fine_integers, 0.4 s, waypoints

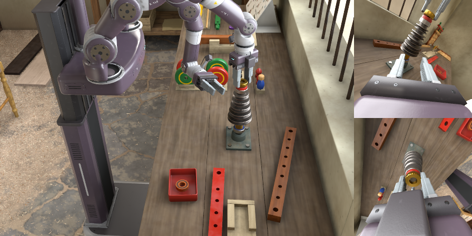R 533 -72 1082, 0 0 -100, -80 -60 0, 41. L 443 52 953, 58 -82 -5, -77 -56 30, 42. Base. Camera 447 -1319 1869, -10 79 -61, 99 9 -5
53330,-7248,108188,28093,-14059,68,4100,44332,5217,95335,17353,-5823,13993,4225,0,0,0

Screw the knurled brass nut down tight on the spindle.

53221,-7156,108190,19164,-24854,55,103,44299,5257,95348,17344,-5823,14002,4226,-10,-1,-1
